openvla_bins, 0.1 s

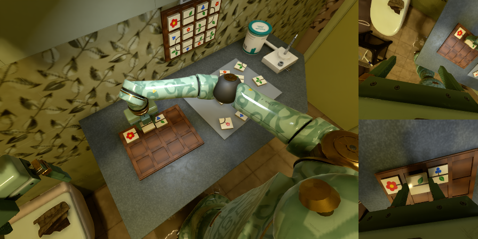R -134 17 708, 2 47 88, 86 -45 22, 51. L -274 155 330, 1 48 88, 67 -65 35, 110. Base. Camera 682, -1 -48 -88

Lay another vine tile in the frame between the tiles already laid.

127 128 128 128 128 128 111 128 128 128 128 128 128 255 128 128 128
